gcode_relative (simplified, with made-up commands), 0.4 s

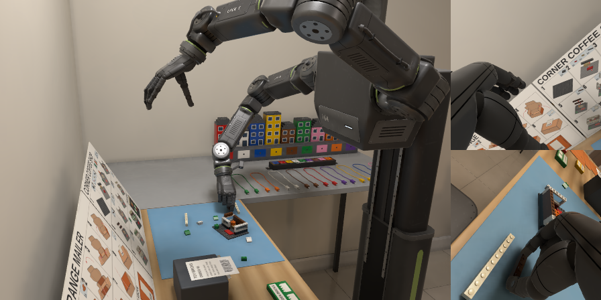R 325 -320 815, 0 0 -100, 5 100 0, 16, tips 13 19 105, 13 59 105, 6 37 57, -8 34 51, -17 33 46. L 568 -22 1250, 0 0 -100, -100 0 0, 81, tips 13 10 103, 18 -89 104, 3 -90 105, -11 -90 102, -24 -88 86. Base. Camera 697 897 1412, -27 -92 -29, -96 27 1

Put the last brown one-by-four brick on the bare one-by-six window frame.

T1 G91 G1 X1.0 Y13.8 Z26.3 A-0.2 B-0.3 C-5.7 S1.5
T1 M100 (middle) 0.0 0.1 -1.6
T1 M100 (ring) 0.1 -0.2 -2.0
T1 M100 (little) -0.4 0.0 -2.0
